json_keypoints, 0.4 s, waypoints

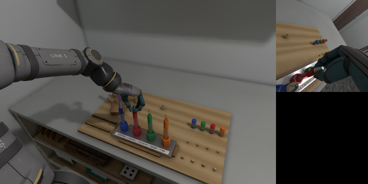R 399 35 958, 0 -1 -100, 42 -91 1, 5, tips 12 30 104, 21 48 106, 6 48 105. Base. Camera 23 -215 1354, 69 42 -59, 46 -89 -9
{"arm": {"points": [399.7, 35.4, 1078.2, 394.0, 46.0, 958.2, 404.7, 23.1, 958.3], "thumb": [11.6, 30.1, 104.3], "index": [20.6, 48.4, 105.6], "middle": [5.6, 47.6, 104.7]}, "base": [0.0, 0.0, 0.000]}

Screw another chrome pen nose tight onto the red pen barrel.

{"arm": {"points": [400.0, 36.4, 1076.5, 403.7, 45.7, 956.5, 395.0, 27.6, 956.5], "thumb": [14.4, 40.3, 101.5], "index": [18.6, 40.6, 102.7], "middle": [5.3, 43.6, 102.7]}}
